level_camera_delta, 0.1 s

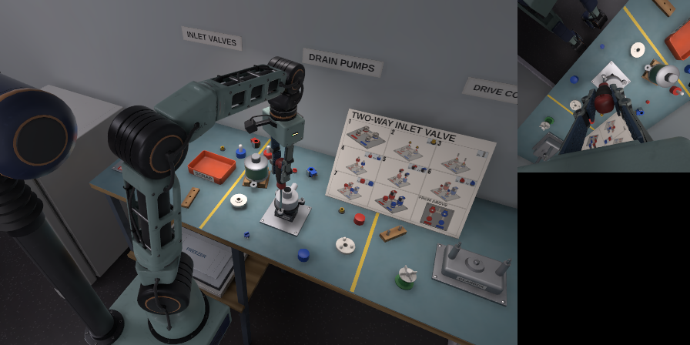R 46 628 691, -1 100 1, -55 -1 84, 31. Base. Camera 868, -1 68 74, 100 2 0

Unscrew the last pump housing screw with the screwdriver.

R501502500499444500470 B500500500
